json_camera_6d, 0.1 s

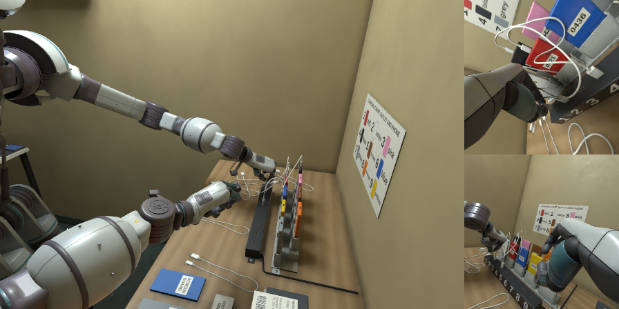R -8 154 816, 43 39 81, 75 -65 -8, 9, tips 24 37 133, 26 79 135, 8 54 93. L 156 109 1214, 18 57 80, -98 7 18, 0, tips 21 -48 153, 24 -70 155, 9 -56 79. Base. Camera 718, 2 -90 -44
{"right": {"position": [-0.008, 0.154, 0.816], "rotation": [-0.499, -0.648, 0.575, 0.753, -0.653, -0.083], "gripper": 0.009, "thumb": [0.024, 0.037, 0.133], "index": [0.026, 0.079, 0.135], "middle": [0.008, 0.054, 0.093]}, "left": {"position": [0.156, 0.109, 1.214], "rotation": [-0.043, 0.816, -0.577, -0.982, 0.073, 0.175], "gripper": 0.000, "thumb": [0.021, -0.048, 0.153], "index": [0.024, -0.070, 0.155], "middle": [0.009, -0.056, 0.079]}, "base": [0.000, 0.000, 0.000]}

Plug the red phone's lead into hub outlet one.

{"right": {"position": [-0.009, 0.153, 0.816], "rotation": [-0.499, -0.648, 0.575, 0.753, -0.653, -0.083], "gripper": 0.010, "thumb": [0.024, 0.037, 0.134], "index": [0.026, 0.080, 0.135], "middle": [0.008, 0.054, 0.093]}, "left": {"position": [0.156, 0.111, 1.216], "rotation": [-0.036, 0.803, -0.594, -0.983, 0.077, 0.164], "gripper": 0.001, "thumb": [0.023, -0.061, 0.149], "index": [0.027, -0.056, 0.150], "middle": [0.009, -0.056, 0.079]}, "base": [0.000, 0.000, 0.000]}
